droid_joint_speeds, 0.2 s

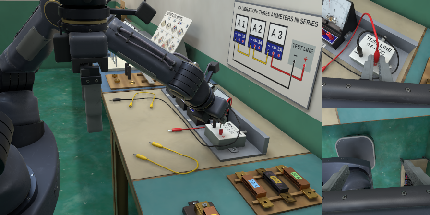R joints 6 -20 10 109 -17 91 3, 259 -283 282, 0 0 -100, 0 -100 0, 110. L joints -55 67 -36 71 -39 44 91, 632 -32 102, 65 35 -67, 47 -88 0, 10. Torso joints 445. Base. Camera 234 -734 479, 27 87 -40, 96 -28 3

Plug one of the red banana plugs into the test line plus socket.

[0.00, 0.00, -0.01, 0.00, 0.00, 0.00, -0.01, 0.00, -0.32, 0.29, -0.42, 0.17, -0.25, -0.23, 0.55, 1.00, 0.000, 0.000, 0.000, 0.00]
